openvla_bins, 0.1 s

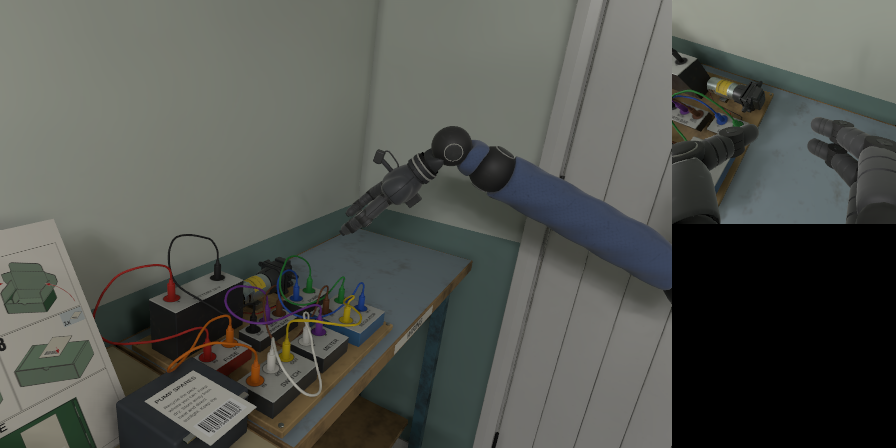R 35 -4 988, -72 56 41, 27 -32 91, 64, tips 0 -44 170, 15 43 172, -15 42 172. Base. Camera 1304, 8 -94 -33

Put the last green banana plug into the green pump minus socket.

129 128 130 125 133 128 107 128 128 128 128 128 128 128 128 128 128 128 128
